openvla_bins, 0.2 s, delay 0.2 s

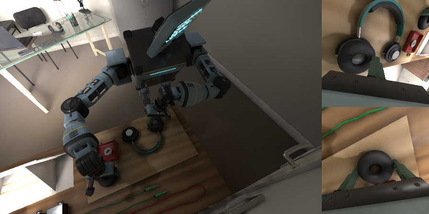R -257 335 707, 4 61 79, -98 16 -7, 93. L -66 88 828, -43 70 57, -82 -5 -57, 0. Base. Camera 776, -5 -62 -78

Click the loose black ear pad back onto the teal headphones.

128 124 123 128 128 128 192 128 128 128 128 128 128 1 128 128 128
